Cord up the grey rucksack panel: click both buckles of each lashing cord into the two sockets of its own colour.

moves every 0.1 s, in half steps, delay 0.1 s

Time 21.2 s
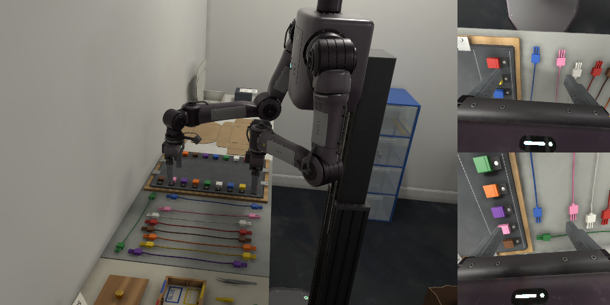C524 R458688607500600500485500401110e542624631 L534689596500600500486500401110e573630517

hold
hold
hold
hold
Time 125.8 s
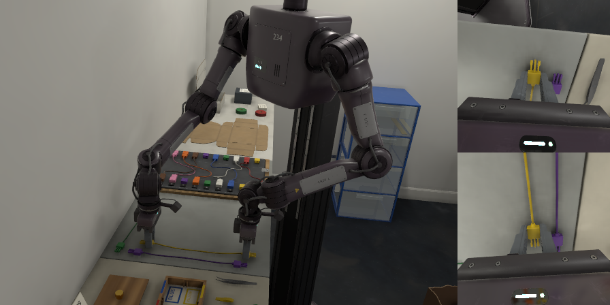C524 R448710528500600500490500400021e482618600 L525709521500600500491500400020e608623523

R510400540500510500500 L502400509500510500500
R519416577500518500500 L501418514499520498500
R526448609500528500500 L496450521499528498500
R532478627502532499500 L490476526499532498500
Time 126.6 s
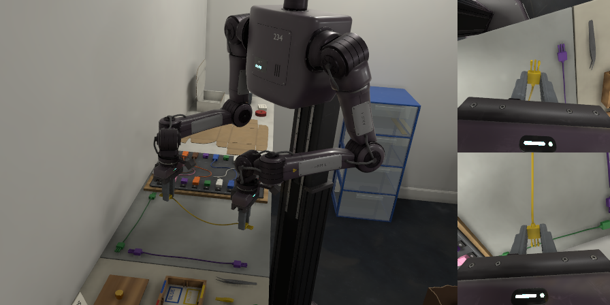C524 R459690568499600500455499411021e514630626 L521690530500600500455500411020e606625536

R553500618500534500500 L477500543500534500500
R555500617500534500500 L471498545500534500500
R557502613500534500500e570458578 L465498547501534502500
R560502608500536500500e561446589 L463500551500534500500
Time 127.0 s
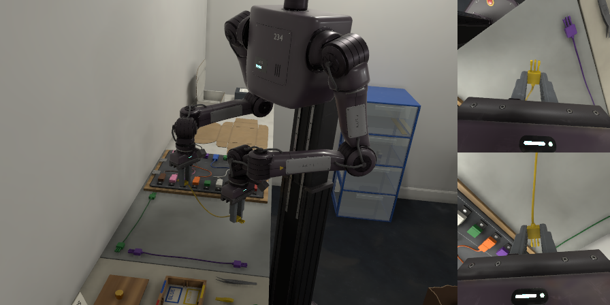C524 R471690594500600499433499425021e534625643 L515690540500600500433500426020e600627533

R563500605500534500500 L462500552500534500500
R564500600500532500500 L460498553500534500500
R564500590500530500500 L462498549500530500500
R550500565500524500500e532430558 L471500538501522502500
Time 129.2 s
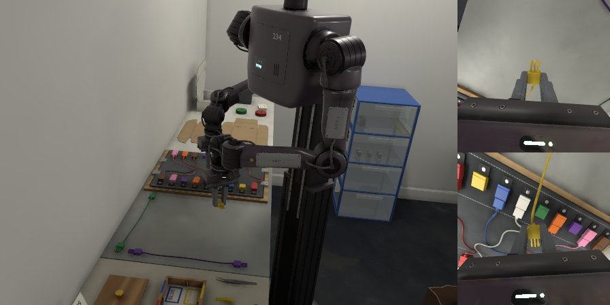C524 R493690631500600500409500458021e559599674 L502690561500600500409500458020e582630535

B472488436
B470487431
B468487428
B468487428
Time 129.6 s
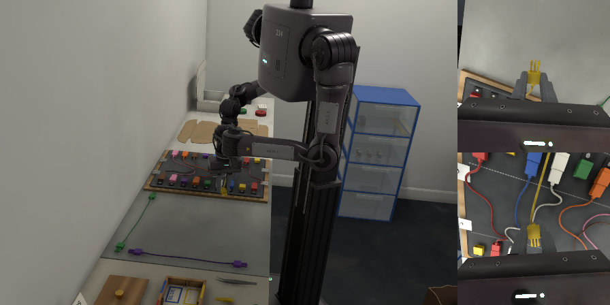C524 R510690655500600500403500476021e583599684 L505690585500600500403500477020e578630543

B470488430
R503498498501500502500 B472489435
B475490443
B480491454
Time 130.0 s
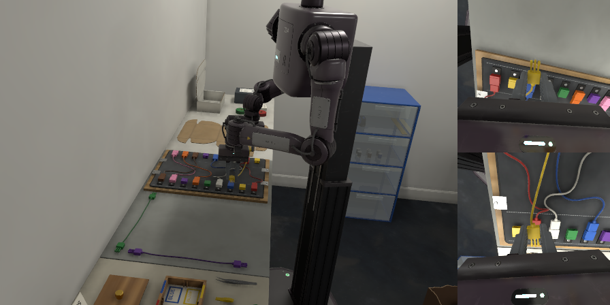C524 R534690676500600500400500498021e611599690 L514690609500600500400500498020e576630553

B486493465
R498500497 B491495478
B496498491
hold
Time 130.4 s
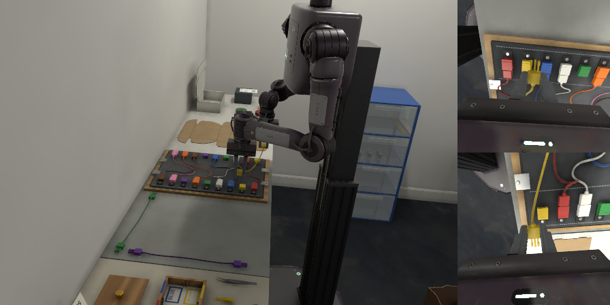C524 R548690685499600500400499509021e626598690 L520690621500600500400500509020e575630558

hold
hold
hold
hold
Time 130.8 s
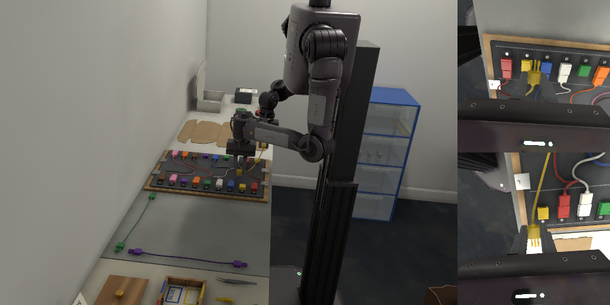C524 R547690685500600501400500509021e626599690 L520690620500600500400500509020e575630558

hold
hold
hold
R493510485 L506510511
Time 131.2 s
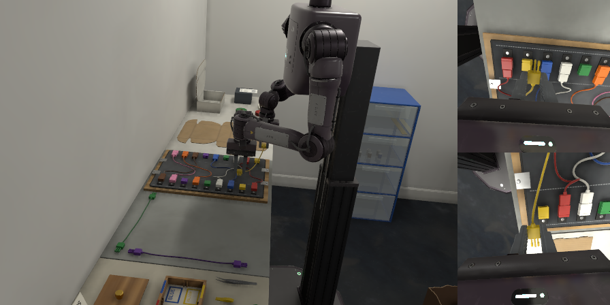C524 R548690685500600500400499509021e626599690 L520690621500600500400500510020e575630558

R487524470 L514524527
R477542450 L519544548
R471556436 L524558560
R477556447500500500500 L519558548
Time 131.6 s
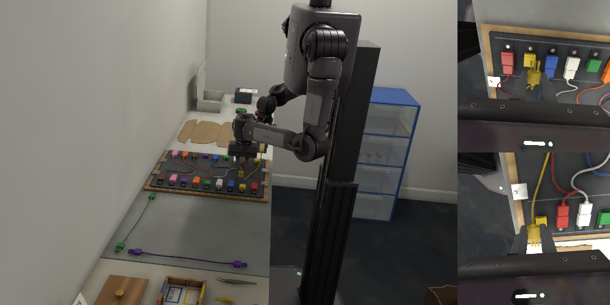C524 R545696679500600500400500509021e622602695 L523696627500600500400500510020e569630557

R486548465e460528520 L513548533
R494532482e474518512 L509532515
R500516493 L505518504
R502506496 L503508498
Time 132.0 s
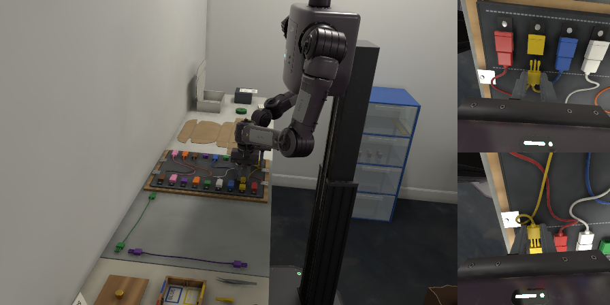C524 R540707671500600501400500509021e613608700 L525706635500600500400500510020e560629558

hold
hold
hold
hold
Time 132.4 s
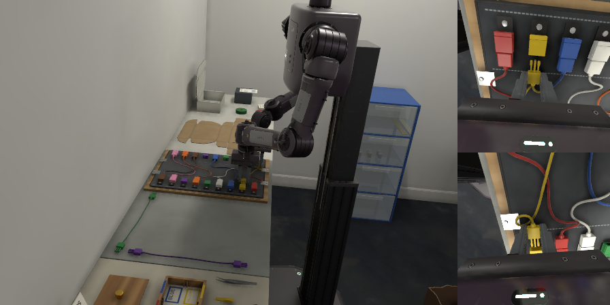C524 R541707671500600500400500509021e613608701 L526708635500600500400500509020e559629558

hold
R502500496
hold
hold
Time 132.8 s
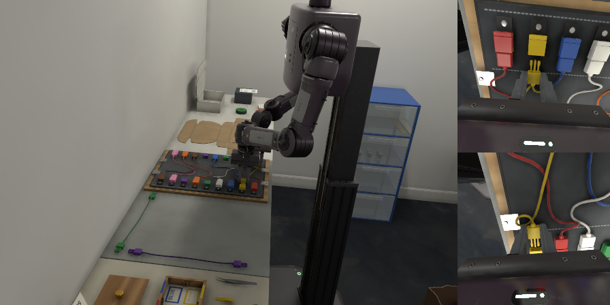C524 R540708671500600500400500509021e613608700 L525707635500600500400500510020e559629558

hold
R502498499 L500498497
R503498500500502500500 L502498496500502500500
R503498508 L501498489
R503498513 L499498483
R503498518 L499498478
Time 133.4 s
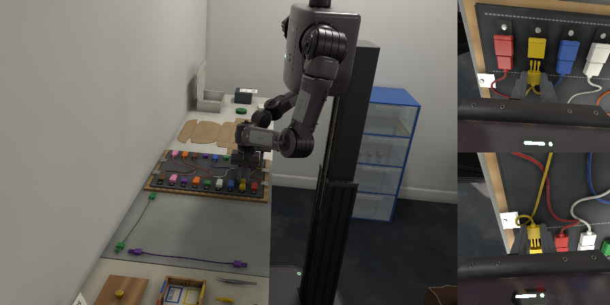C524 R541707672500600500401500510021e613608700 L525707633500600500401500510020e559629558

R504498522 L499498476
R505498524 L499500473
R505498524 L500498470500500500500
R505500524 L499498473
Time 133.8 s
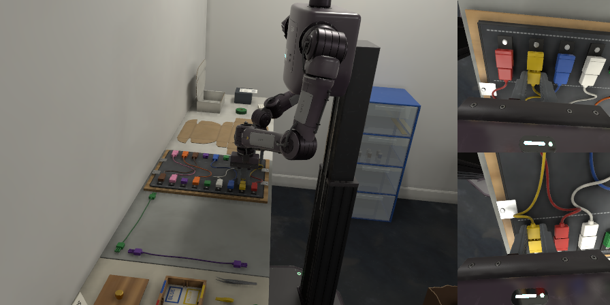C524 R541707677500600500401500510021e615607699 L525707628500600500401500510020e561629554

R506500528 L498500468
R506500534 L498500464
R505500536 L498500461
R507500535
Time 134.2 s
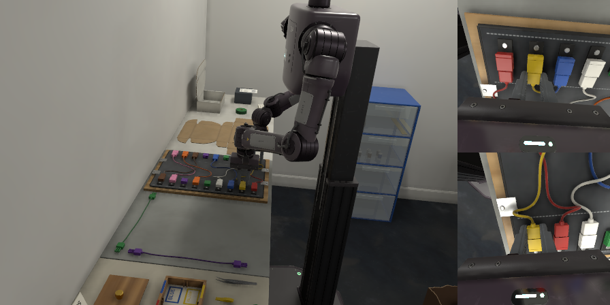C524 R541707677499600496400500509021e616607696 L525707628501600504401500511020e562629551

L498500464
R505500526 L498500471
R504500515 L499500483
R504498505e491500517 L501500494
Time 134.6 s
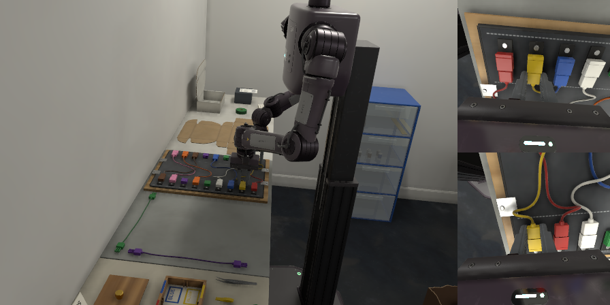C524 R541707677499600497400499509021e616607696 L525707628501600504401500511020e562629551

R504498495e491500515 L502498503
R504498492e495502506 L502498506
Re497502502
hold
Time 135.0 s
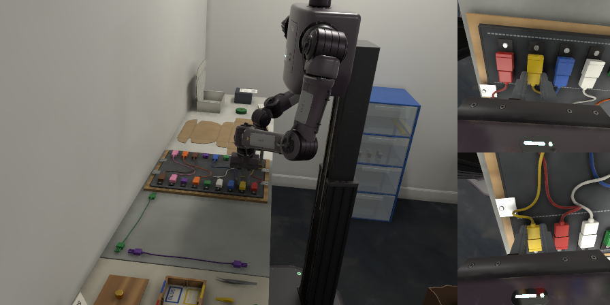C524 R541707677499600500401499510021e615607699 L525707628500600501400500510020e561629553

hold
R504498495 L501498502
R503498498502500499511 L502498499500502500511
hold
L502498499498500501500
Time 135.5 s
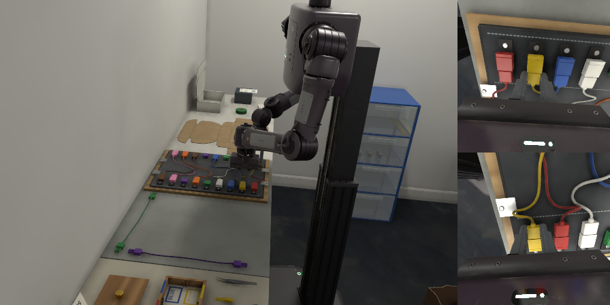C524 R541707677500600499400500510021e615607698 L525707628500600501401500510020e561629552

hold
hold
hold
R502496499 L502496499
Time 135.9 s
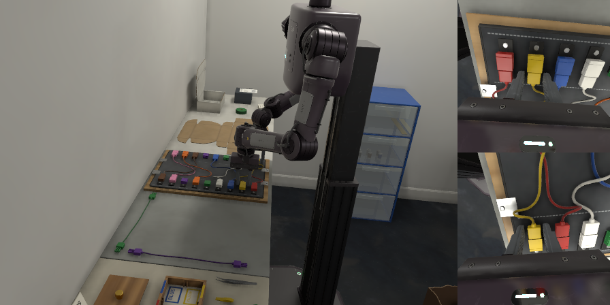C524 R541707677500600500401500510032e615607699 L525707628500600501401500510031e561629553

R502478499 L502478499
R500458497 L502458499
R489448496500498500500 L500450493500498500500
R474450492500492500500 L493454488500494500500
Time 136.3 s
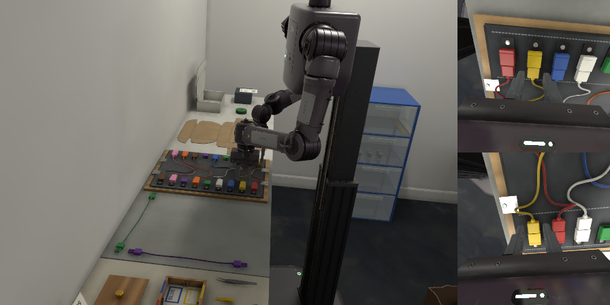C524 R541701677500600500400500510032e617606697 L524701628500600501401500510031e564629553

R441470485500484500500e464544460 L481472479500484500500
R410490478500478500500e430568458 L471490472500478500500
R390498476500474500500 L466500466500474500500
R382500472500472500500 L462500464500470500500
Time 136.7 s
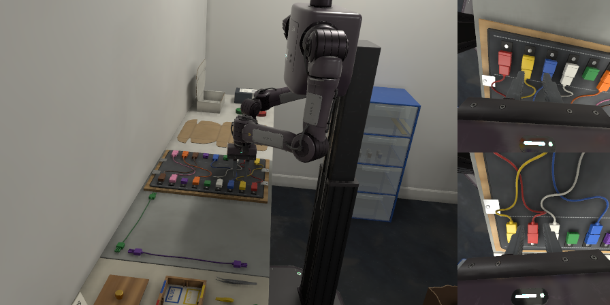C524 R525696674500600500400500496032e610615688 L520696623500600501400500497031e570629555

R381500473500470500500 L462500461500470500500
R384498473500470500500 L465498464498470501500
R384496473500470500500 L465498464498470501500
R382498472500470500500 L465498464500470500500
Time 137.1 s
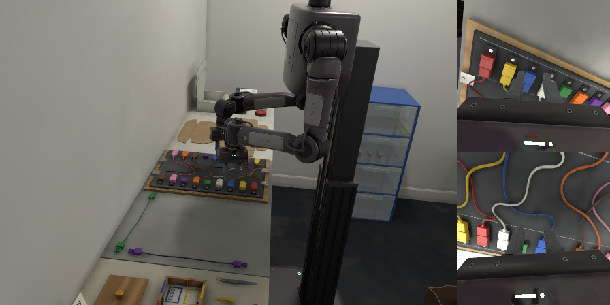C524 R499696668500600500404500474032e586627679 L511696615500600501403500474031e571630554

R382498472501472502500e371506503 L465500464500470500500
R382498475501472502500e370494509 L463500465500472500500
R386496477498472501500e376482507 L463498465500472500500
R397496478498474501500 L467498467500474500500
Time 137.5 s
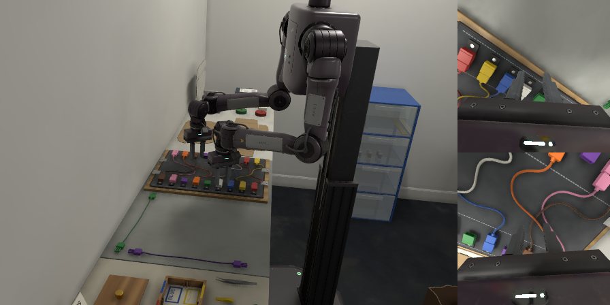C524 R472696662501600500412501453032e558629679 L502696607500600501412501453031e571630556

R424496483501480502500 L477498477500480500500
R454496490501488502500 L488498484498488501500
R482496496 L497498492
R499498498 L502498499501498502500
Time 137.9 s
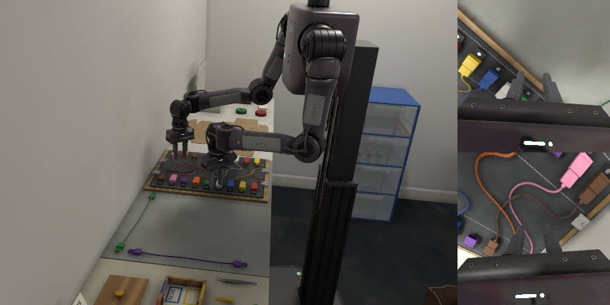C524 R457696659501600501419501442032e539624679 L497696603500600500419500442031e571630557

L503500500
L502500499500500500500
hold
B502501506
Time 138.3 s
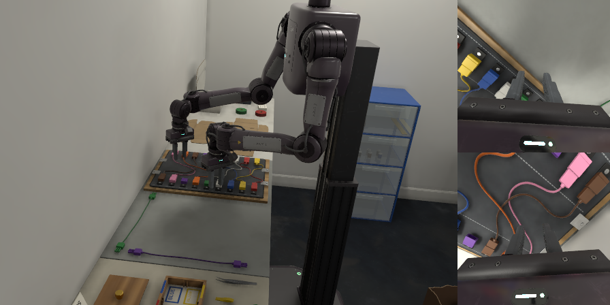C524 R457696659500600500419500442032e539624679 L498696603500600501419500441031e571630556

B504502515
B507504526
B510506537
B513508547
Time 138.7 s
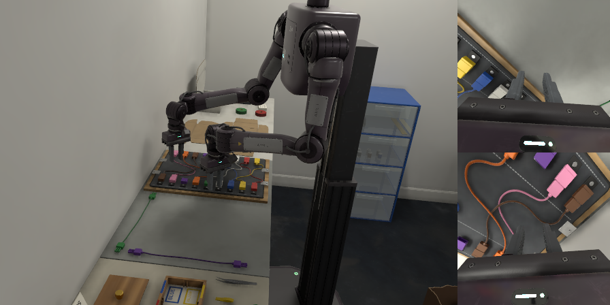C524 R453696650500600500422500437032e534624676 L496696597500600500422500437031e571630555

B515509554
B516511561
B518512567
B519512573
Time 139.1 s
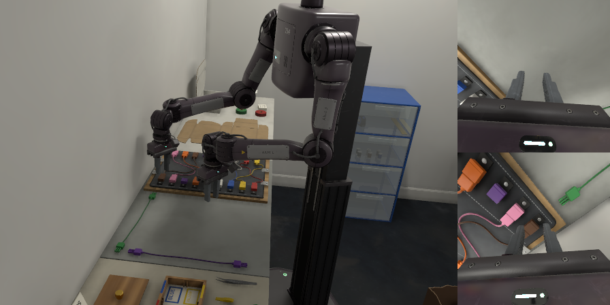C524 R442696621500600500434500425032e519624662 L495696576500600501435500424031e576630549

B519513576
B520513577
B520513576
B520513575
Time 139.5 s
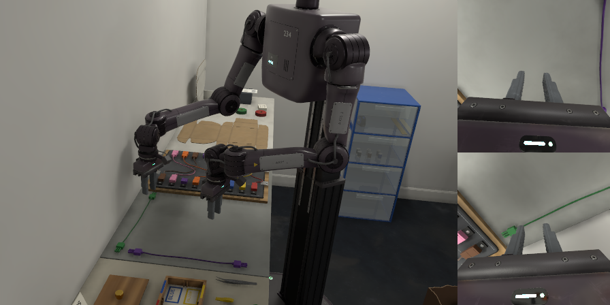C524 R437696581500600500454500411032e503624639 L499696549500600501454500411031e584630541

B519513573
B518511568
B516510562
B514509554
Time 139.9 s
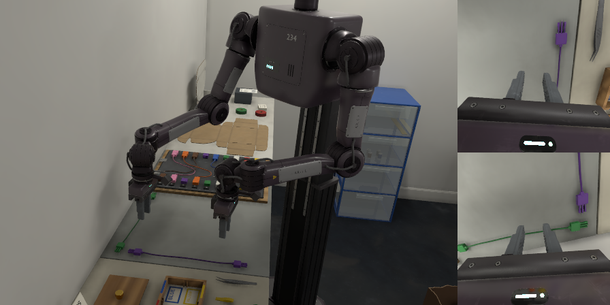C524 R441696542500600501474501403032e492624613 L508696525500600501475501403031e593630536

L502498503 B512508546
B510506537
B507504527
B504503516
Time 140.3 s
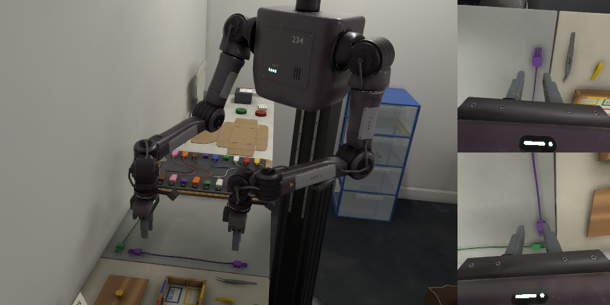C524 R448696520500600501487501401032e489624596 L517696512500600501488501401031e600630534

hold
hold
R500500503 L500500503 B500500500
R491512505 L500512503
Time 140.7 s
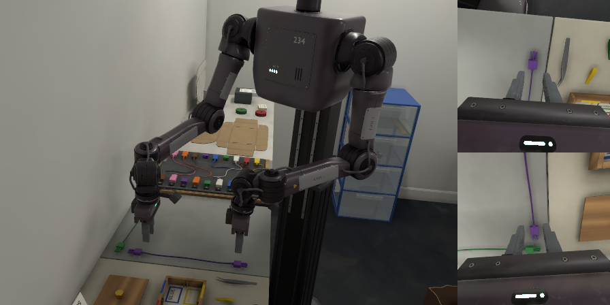C524 R449696518500600500489500401032e489624592 L518696510500600501490500401031e601630534

R481526505 L501528502
R471546505500498500500 L500548503
R465560507 L496562505
R472556509 L500556503
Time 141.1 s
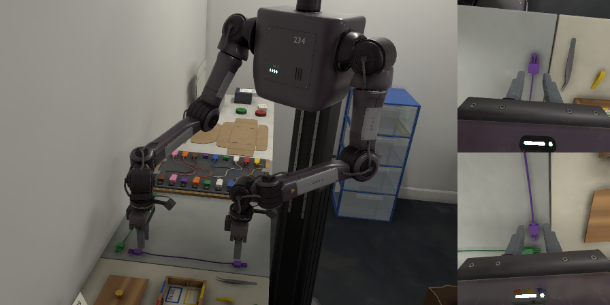C524 R444704518500600501490501401032e484622591 L518704511500600500490500401031e601629530

R488540507 L501540502498502501500
R498522504498500501500 L502524503
R502510503 L502512503
L501504502
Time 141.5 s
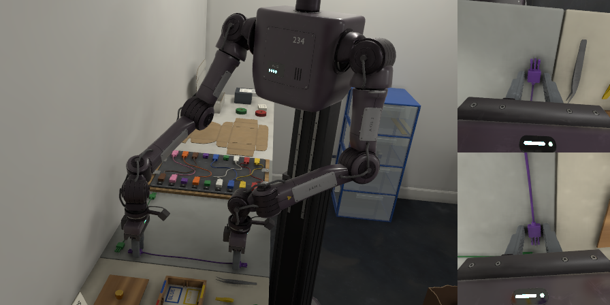C524 R441713519500600500490500401032e480619588 L517713511500600500489500401031e600629525

R501500502
hold
R503498500500500500468 L501498502500500500468
hold
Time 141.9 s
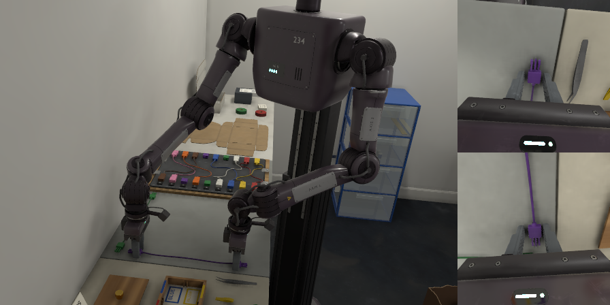C524 R441713519500600500490500401032e480619588 L517713511500600500489500401031e600629524

hold
hold
hold
hold
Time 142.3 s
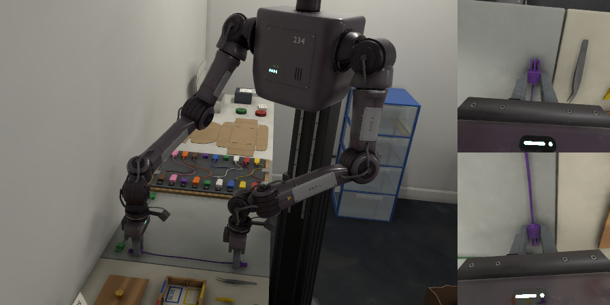C524 R441713519500600500490500401021e480619588 L517713511500600500489500401020e600629524

hold
hold
R503480500 L503482500
R504458502 L502460499
R506430508500502500500 L500430500500502500500
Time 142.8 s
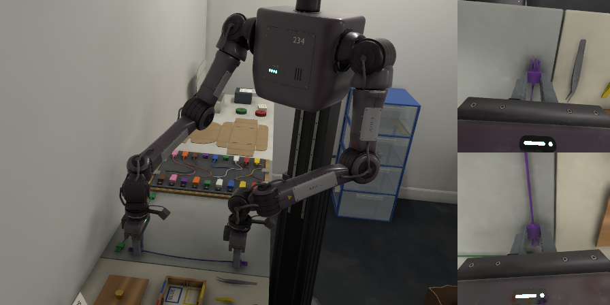C524 R441710519500600500490500401021e480620589 L517710511500600500489500401020e600629525

R513410517500506500500 L500410497500506500500
R526414540500512500500 L502416486500512500500
R540432562500520500500 L500434477499520498500
R554462580502528499500 L494462472499526498500
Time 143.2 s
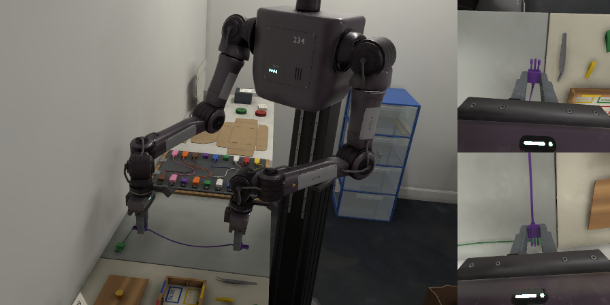C524 R445693525499600499483499401021e489625595 L517693509499600500482500402020e600630534

R561486589502532499500 L488486469500528497500
R564498587502530499500e580512557 L487498470502528499500
R563502575502526499500e569504553 L485498474500526500500
R547502555502520499500e550500539 L488498481498518501500
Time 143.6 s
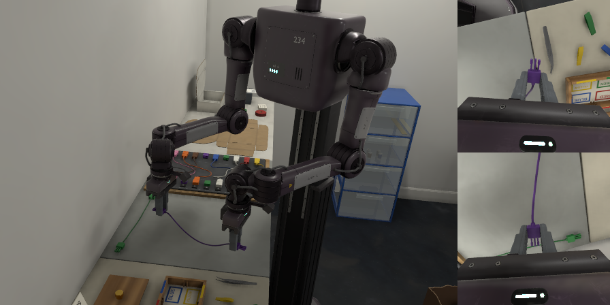C524 R457689544499600499462499408021e509630607 L514690502500600501462501408020e593629534

R531500534502514499500e531498524 L493498490498512501500
R517498515e513498510
R508500504e501500502 L502500499
Re498502497
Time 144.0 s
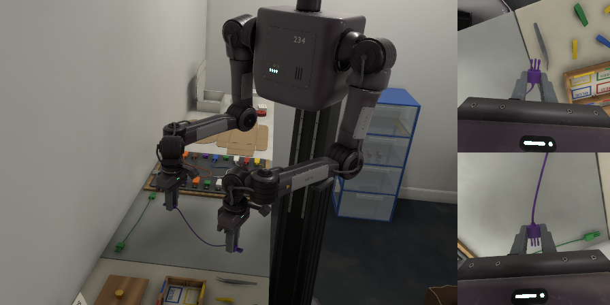C524 R463690550500600500454500411021e518629614 L512690500500600500454500411020e591629531

hold
R501498502 L501498502
hold
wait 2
B500499496
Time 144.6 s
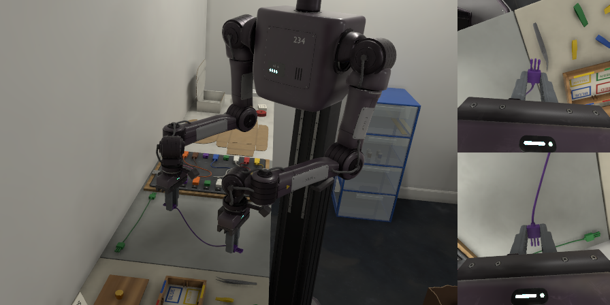C524 R463690550500600500454500411021e518629614 L512690500500600500455500411020e591629531

B500498488
B500497479
B500496470
B500495462
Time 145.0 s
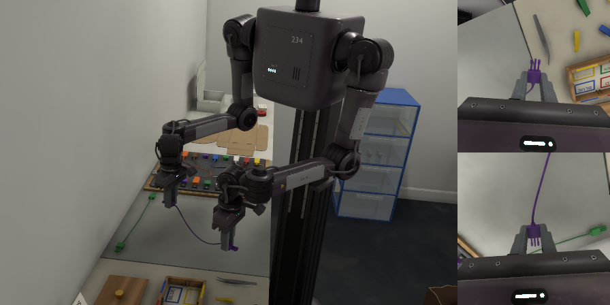C524 R461690555500600500450500413021e518629616 L508690503500600500451500413020e588629531

B500494455
B499493449
B499492442
B499491436
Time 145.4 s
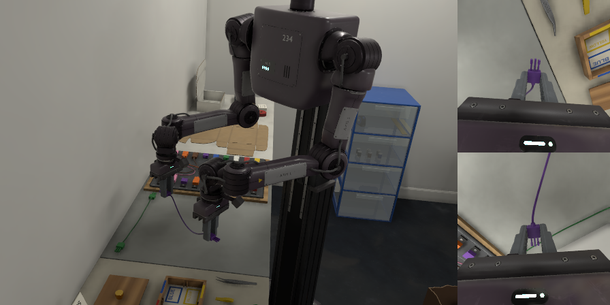C524 R455690573500600500438500421021e521629624 L494690515500600500438500421020e579629530

B500491431
B500490428
B499490424
B499489421
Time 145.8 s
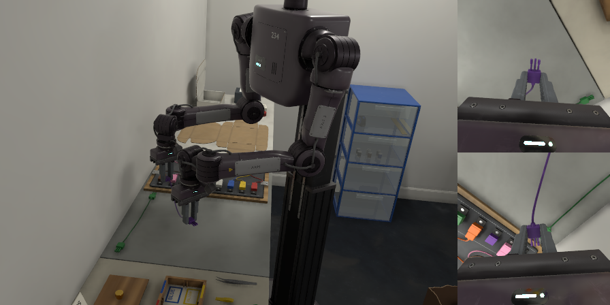C524 R452690601500600500423500437021e526629636 L477690535500600500423500436020e564629532

B499489420
B499489420
B499489420
B499489421
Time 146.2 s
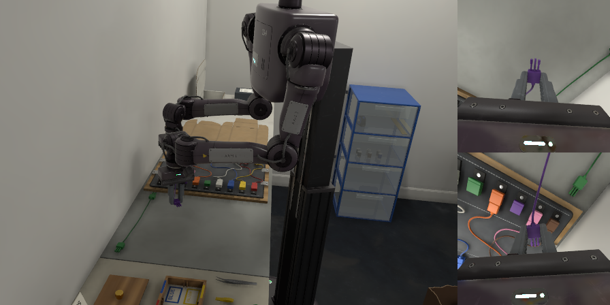C524 R455690632500600500409500458021e536629648 L464690563500600500410500457020e547629538

B499490423
B499490426
B500490430
B500491435
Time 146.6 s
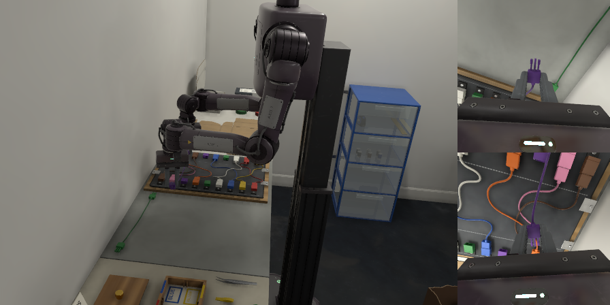C524 R466690661500600500402500480021e549629657 L458690591500600500402500480020e533629547

B499492441
B499493447
B500494454
B500495461
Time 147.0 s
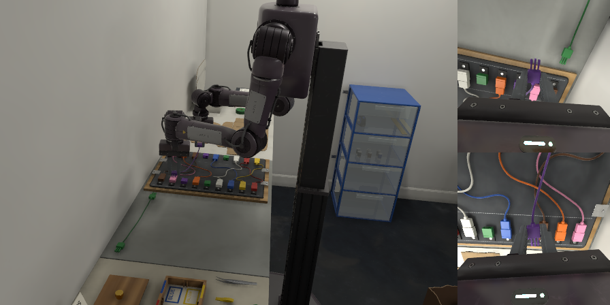C524 R478690680500600500400500498021e559629661 L458690613500600500400500497020e523629557

B500496469
B500497477
B500498485
hold
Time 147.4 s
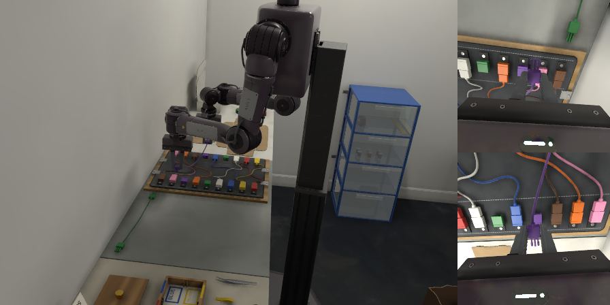C524 R485690688500600500400500507021e565629663 L459690623500600500400500506020e519629563

hold
hold
hold
hold
